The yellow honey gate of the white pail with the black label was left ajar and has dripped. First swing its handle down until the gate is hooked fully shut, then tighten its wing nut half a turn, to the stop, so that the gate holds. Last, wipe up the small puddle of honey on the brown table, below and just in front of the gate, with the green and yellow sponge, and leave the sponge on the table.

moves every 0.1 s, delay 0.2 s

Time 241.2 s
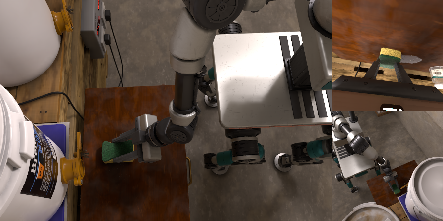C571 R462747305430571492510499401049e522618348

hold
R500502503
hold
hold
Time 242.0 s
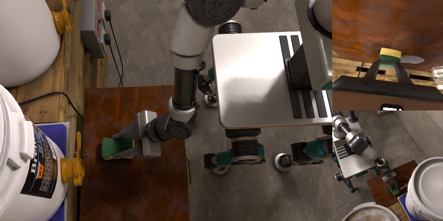C571 R462747307430571492510500401049e522618348

hold
hold
hold
hold
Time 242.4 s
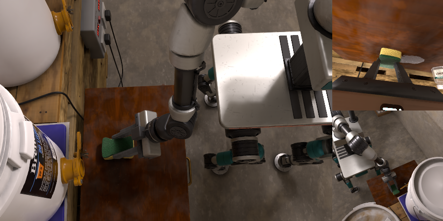C571 R462747307430571492510500401049e522618348

hold
hold
hold
hold
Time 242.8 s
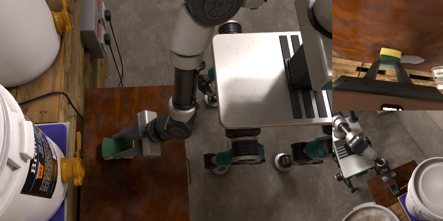C571 R462747307430571492510500401049e522618348

hold
hold
hold
hold
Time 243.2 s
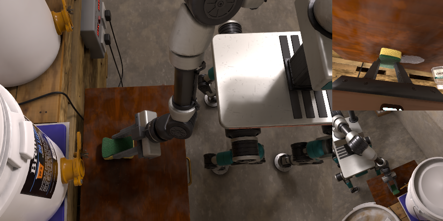C571 R462747307430571492510500401049e522618348

R500502502501500499540
hold
hold
R500500500500500500500
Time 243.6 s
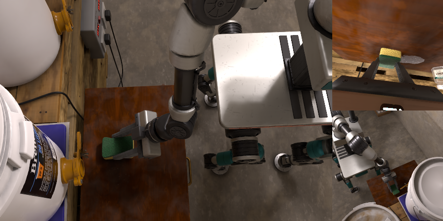C571 R462748307430571493510500401077e522618348

R502497500500500500508
R506489501
R511479501500500500512
R516468502
